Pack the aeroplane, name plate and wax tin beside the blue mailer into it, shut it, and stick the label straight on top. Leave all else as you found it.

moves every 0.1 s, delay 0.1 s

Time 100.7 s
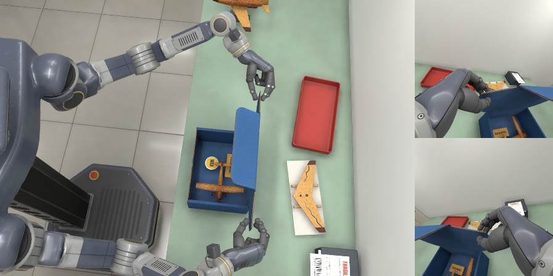C569 R523746283517553583598500480009t515534624i524559625m506559625r490541566l479539560e438776264 L533747377498553415400500502004t515464624i524445626m506444625r490460566l479461559e441761419

R488500502500508500500t500504500i500496500m500496500 L488500499500492500500t500495500m500505500
R479501506500515500500t500504500i500496500m500496500 L478501498500485500500t500498499i499503499m500501499
R475501508500518500500t500504500i500496500m500496500 L473501496500482500500t500493497i499504498m500503498r500500498l500500499e470525505
R475501509500518500500t500499500i500496500m500501500 L474501494500482500500t501491496i499504498m500504497r500500497l500500497
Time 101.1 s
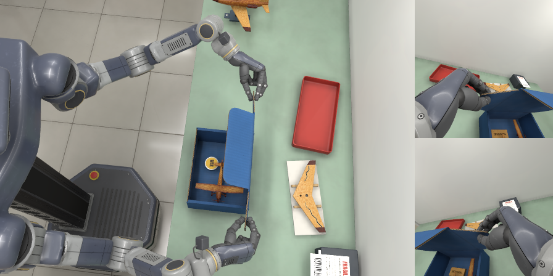C569 R518747284530553579594500465002t515538624i524554625m506555626r490541566l479539560e433781267 L528747377511553416401500487000t515462625i524448626m506445626r490460566l479461559e435767420

R478502511500518500500t501503498i500500499m500497498r500500499 L476502492500482500500m500505497
R480503513500518500500t502508497i499499499m500495497r500500497l500500497 L477502489500482500500r500500497l501500497
R481503515500518500500i499499499 L477503487500482500500t502493498m499507497r500500497
R482503518500518500500t502506499m500493497r500500497l501500497 L478503485500482500500l501499498
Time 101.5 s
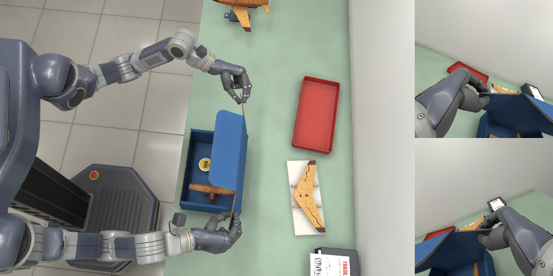C569 R509748288551553568580500440000t514540623i523553625m506557626r490540564l479539558e423789273 L519748375535553423409500459000t514460623i523449625m507444626r490460562l479461556e424776419

R484504520500518501500t502504499i499497499r500500497l501501498 L480503482500482501500t503494499r500500497l500500498
R486505524500517501500m499493497l501501498 L482504479500483501500
R489506525500517501500i499495498m499492497r500500497l500500498 L485505479500483501500i499505498r500499497l500500498
R492507525500517501500t501503499i499494498l500500498 L487506479500482501500i499506498m500503499l500499498e512504485
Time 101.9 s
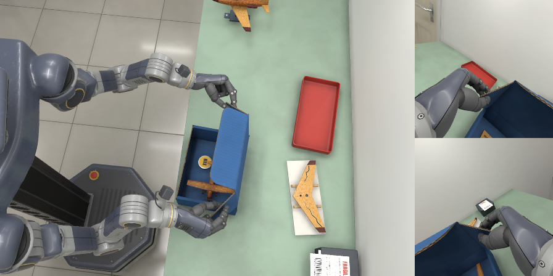C569 R503748295568553551560500420000t515541623i523555625m507556625r490540561l479540555e417792279 L511749369555553435424500435000t515461624i524447626m506447625r490460559l479461554e420783413

R494508523500516501500m499495498r500501497l500500498 L489506480501483501500
R494509521500515501500i499496499m500497499r500501497l500501498 L489507482501485500500
R492511518500512500500 L489510485500488500500t499492497m500501499r500499499l500499499
R491514515500508500500 L488513488500492500500
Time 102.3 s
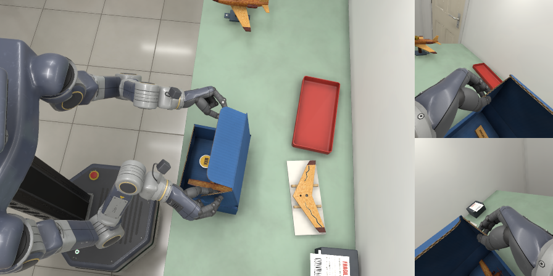C569 R499750302579552532538500407001t517539624i523556626m506554625r490541557l479541552e415791285 L506751362570552451443501418000t517462625i525445626m506448625r490459557l478460552e425785406

R489518511499504500500t498506498i499494498m499498499r500501499l500501499 L487517493501497499500
R488520507499500499500 L487520497501500499500r499499499
R488522504499497497500 L487522499500502498500e454521486
R489522502499497496500 L488522500501503496500e443522476
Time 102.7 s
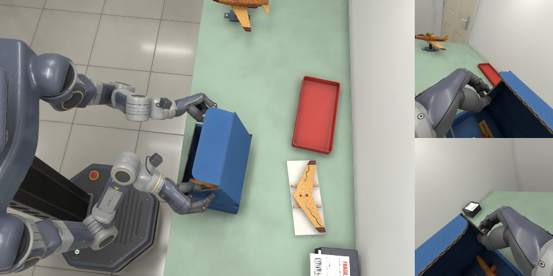C569 R494756305583548527532498405002t516539624i524557626m506555625r490542556l478542551e410794285 L500757362575549456448502414001t517463624i525445627m506449624r490458556l478459551e417791400

R492520501499497497500 L491521499501503497500e445520465
R494516500499498498500 L494515498500503498500t496494498m500502499r500499500e456514458
R495514500499498498500 L497507496500503497500e463510441
R495512500499498497500t497505499i498490496r499501499 L498508496500503497500e462503421
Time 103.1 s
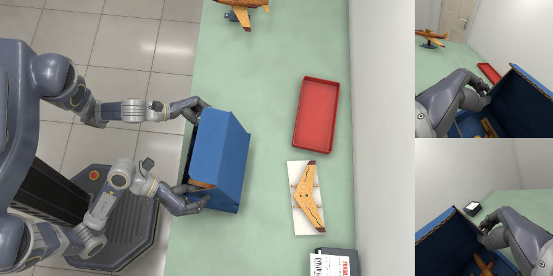C569 R491763305585544528534495406001t517539624i524557626m506554625r490542556l478542551e400798279 L497762362577543453446505416001t518462624i526443627m506448624r490457556l478459551e395799387

R494514500499498496500 L495515498501502497500e456491413
R493519500499498495500t496506498i499492497m500499500 L493523500501501495500e453480425
R493519500499498495500 L493523500501501495500i497511496e461482458
R496512501 L495513500t501495498i499504498e480493494
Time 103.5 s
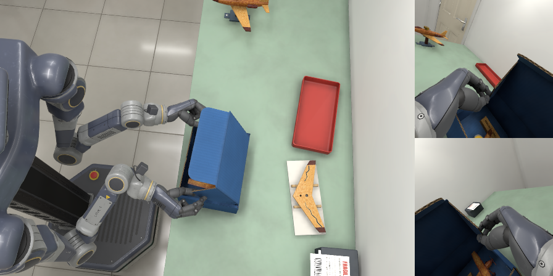C569 R488768305588537530535492407001t516538624i524556626m506553625r489543556l478542551e392800273 L495768362579537451445508417000t515459623i524450625m506449624r490457556l478459551e377796353

R499506501499500500500t497506498m500498499 Lt501496499i499502499e494502514
L500502500500500500500r500500501l501500501e499505518
L500501500t501495499i499503499e500505517
Lr500500499l500499500e501504516
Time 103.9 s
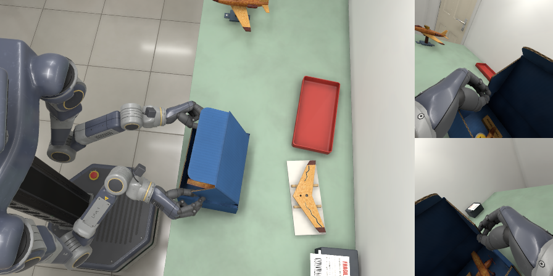C569 R488769305589535530535491407001t516538624i525556626m506553624r489543556l478542551e389800271 L494770362579536451445510417000t515458623i523450625m506449624r490457557l478459552e372795355

R500504501 Lr500500499e500503515
R499510501499499498500 L498506500500500498500t501498499i499501499m500499500r500501500l500500501
R496517501499499495500 L496513501499500494500t500506500i500494500m500493501r500502504l501502503
R496516501499500496500 L495512500499500494500t500512501i501490500m500488501r500502508l501502506
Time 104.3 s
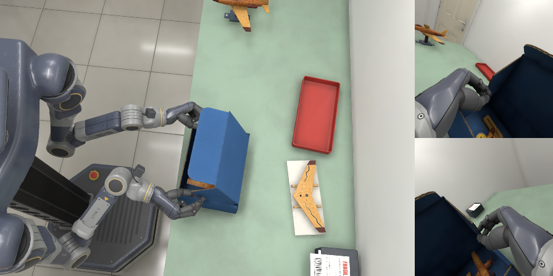C569 R487771305590533530535490407000t515538624i525555625m506552624r489543556l478542551e387801270 L494772362580534451445511417000t515458623i523449625m506448624r490458557l478458552e371796360

R498507502499500498500t502505498i499497499 Lt500513501i500487500m500488501r500501505l501502506
R500502501t502505498m500499499 Li500490501
Lr500500502l500501503
Rt501504499
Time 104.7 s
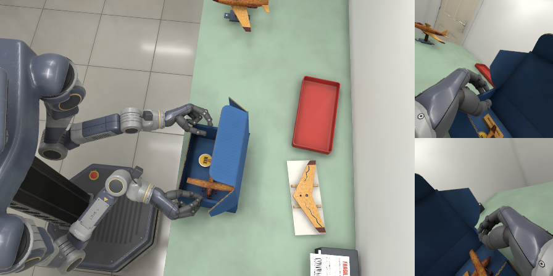C569 R487774305590530530535488407000t515543623i523551624m506552624r489543556l478542551e383801268 L493774362582531451446512417020t515471624i524436625m506435625r490459563l479461558e365793357

Rt500495502i500502501m501502502r500499502l501499502 L499500500r500500502l500500502
Rt500500502i500499501m501498502r501497510l501497509 Lr500500502l500500502
hold
Rt501501500i500499500m500499500r500499507
Rt501507498i499496499m499496498r500501501l500501500
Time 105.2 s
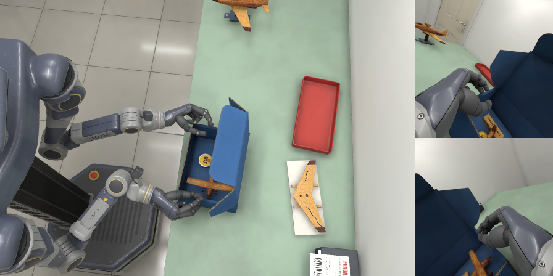C569 R487774305590531530535488407000t515541625i524552625m507552626r490540564l479539558e384801268 L493774363582531451446512417021t515472624i524435626m506435625r490460566l479461560e365793357

R499499501t501510496i499495498m499495497r500500497l501500497
Rt501507498i499496499m500496498r500500497l501500497
Rt501504499i500498499m500498499r500500497l501500497
R499498499r500500498 L499498501500500500500t500502500i500498499m500498500l500499500
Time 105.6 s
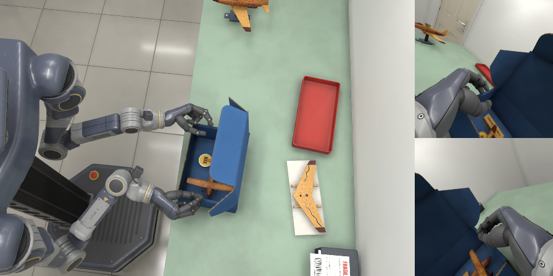C569 R487774306590531530535488407000t515543624i524550625m506551625r490540563l479539557e384801268 L493774363581531451446512417021t515472624i524435626m506435625r490460566l479461561e365793357

R497489491500497502500t500500499i500502500m500502500r500500499l500500499 L502490509501503501500l500499499
R495478482500494504500t500492500i501509501m500510500r500500502l500500502 L506481519501506503500i500498500l500500499
R495473477499491506500t500485500i501513501m500514500 L509477523501510505500
R497473476499488508500i500515500m500514500 L511478523502513506500
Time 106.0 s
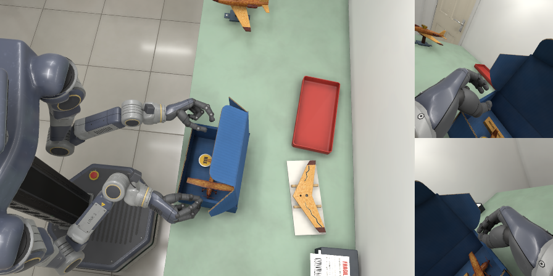C569 R486769302588533534539489409000t515541624i524553625m507554625r490540562l479539556e383801267 L494770367578534448442512420025t515473624i524433625m506433625r490460566l479460560e372797362

R499473476499486509500t500491500i499509499m500508500r500500502l500500502 L512478522503515506500
R502473476499485509500 L513479521503516507500
R506473479499485510500i500501500r500500502 L514478519503517508500
R508474482498485510500l500500501 L514476517503517508500
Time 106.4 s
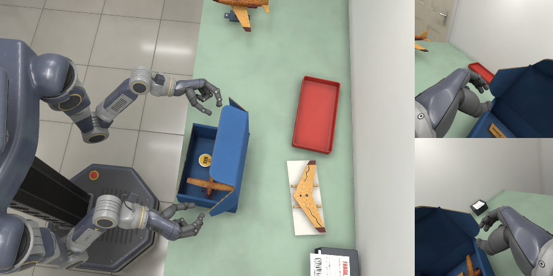C569 R486758291574545550558494419025t515527624i524567625m507567625r490540565l479539559e389800270 L500761376562543434425508435025t515473624i524433625m506433625r490460566l479461560e398801377

R506481488498488506500 L514475513503516507500
R503490494499493503500 L512476509503514507500
R500495497 L506483505502509504500
hold
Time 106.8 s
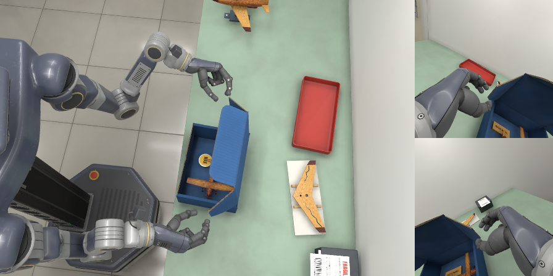C569 R488750286560553560571499430026t515526624i524567625m507567625r490540566l479539560e408796273 L505751382538552424410501455025t515473624i524433625m506433625r490460566l479461560e422791396

hold
hold
hold
hold
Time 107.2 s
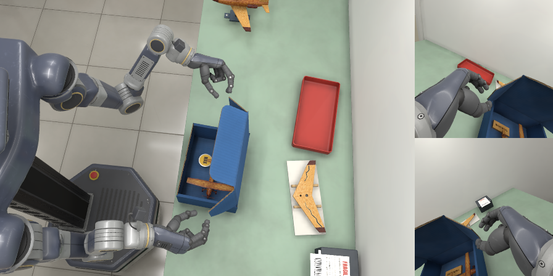C569 R488749286560553560571500430026t515526624i524567625m507567625r490540566l479539560e409796273 L506750382536553423409500458025t515473624i524433625m506433625r490460566l479461560e424790397

R499500500
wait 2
R508498506 L505498493
R516497511 L510497486
R517498511 L511497485
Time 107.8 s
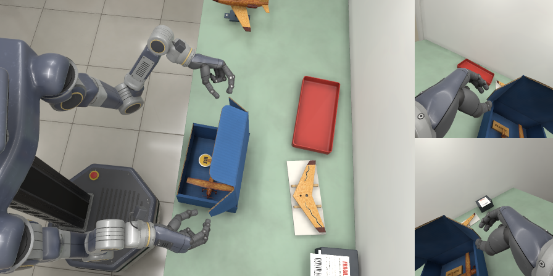C569 R490749287560553560571500430026t515526624i524567625m507567625r490540566l479539560e410795274 L507750381536553423409500458025t515473624i524433625m506433625r490460566l479461560e424790397

R514498509t500504500i500496500m500496500 L509497487t500496500i500504500m500504500
R509497507t500505500i500495500m500495500 L508498488t500495500i500505500
R505498505i500495500m500495500 L507498489i500505500m500504500
Rt500504500i500495500m500495500 L503498493t500496500i500505500m500504500
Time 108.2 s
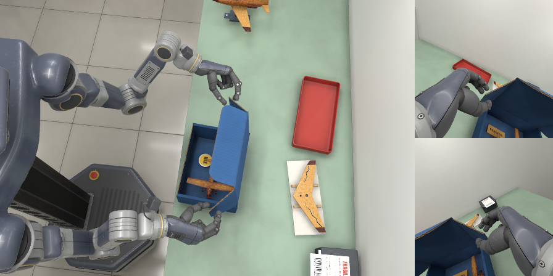C569 R497749292559553560571500430020t515529624i524564625m507564625r490540566l479539560e414793276 L512749375536553423409500458020t515471624i524436625m506436625r490460566l479461560e427789396

Rt500504500i500495500m500495500 L500499497t500497500i500505500m500504500
Rt500504500i500495500m500495500 Lt500497500i500505500m500504500
Rt500504500i500494500m500495500 Lt500496500i500506500m500505500
Rt500504500i500494500m500495500 Li500506500m500505500
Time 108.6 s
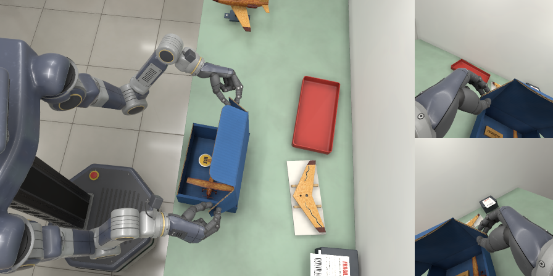C569 R497748293560553560571500430009t515534624i524558626m507558625r490540566l479539560e414793276 L513749374536553423409500458010t515466624i524442626m506440625r490460566l479461560e428788396

Rt500504500i499494500m500495500 Lt500496500i500506500m500505500
Rt500504500m500495500 Lt500496500m500505500
R498500501500501500500t500504499i499497499m500498499 L498499498t500501500m500502500
R494502508500508501500t501513495i498494497m499495497r500501498l500500498 L492501494501494500500t501492497i498506497m500502498r500500499l500500499
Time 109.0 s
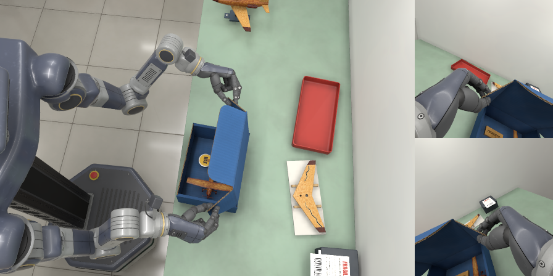C569 R497748292560553560571500430001t515537625i524553626m507553626r490540566l479539560e414793276 L513749374536553423409500458002t515463625i524447626m506447625r490460566l479461560e428788396

R489504516500515501500t502521491i498490495m499492494r500500497l501500497 L485503489501486500500t502483493i497509496m499505496r500500497l501500497e487510490
R488504520500518500500t502522491i497489495m499491495 L483503485500483500500t502477490i497511495m499508495e485511487
R489504521500518500500r500500497l501501497 L484503484500484500500t502479491i497512495r500500497
R492504522500518500500r500500497 L485503483500484500500i497513495r500500497l501500497
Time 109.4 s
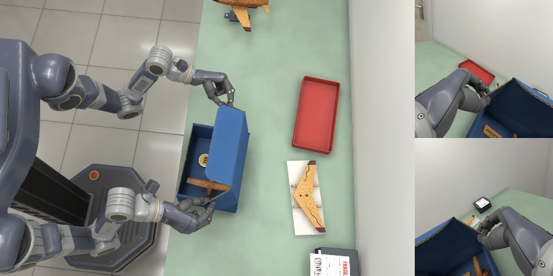C569 R494750297570553548557500418000t515539624i524553625m507552625r491540563l479539557e412793280 L508750371549553431418500443000t515462624i524447626m506448624r490460564l479461557e423792392

R493504523500517500500t502521491l500500498 L486503482500485500500
R493505521500515500500r499500497l500500498 L487504483500487500500m500506497r500500497
R493507518500513500500 L488506485500489500500r500500497l500500498
R492509515500509499500r500501497l500501498 L487508488500493499500
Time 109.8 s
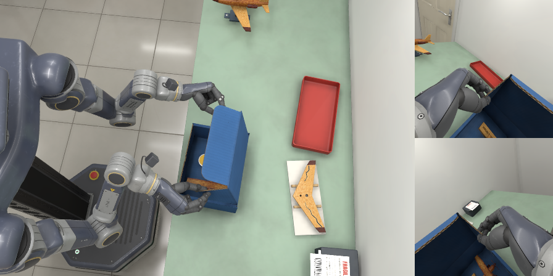C569 R491751305580553528533500405000t516538624i523554626m507552625r490540560l479540554e413791287 L503751365564553444434500425000t516462624i524446626m506449623r490460561l479461555e419795385

R490511511500504499500 L487510492500497499500i496514494r500499497l500499498
R490513508500500499500 L489511495500500499500
R490513505t500521491r499501498l500501498 L490512496500502499500
R491512504499497500500 L491512498500503499500t500479491r499499499l500499499
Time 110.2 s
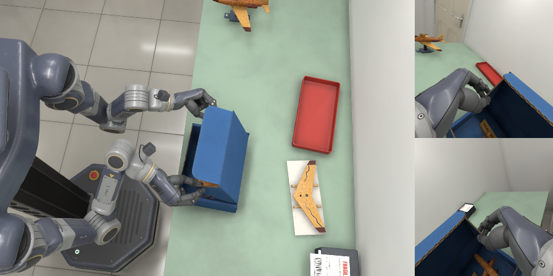C569 R488755309585550519522499402000t516538624i523554626m507552625r491541558l479541553e411792288 L499755364571551450442502419000t516462624i524446626m506449624r490459558l479460552e410798381

R493511503499497499500 L493510498500503499500
R495507502i498487495m499492496r500502499 L496506498500503500500
Lr500499499l500499499
hold
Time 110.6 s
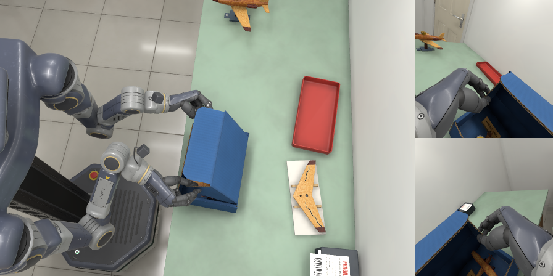C569 R485758309585548519523498403000t516538624i523554626m507552625r490542556l478542551e406795285 L496758365571548449441503419000t516462624i524446626m506449624r490459557l479459551e400800377

hold
R496510503499497498500 L495510497500503498500
R491518503498496495500 L492518499499503495500
R490521503498496494500 L490521499499503494500
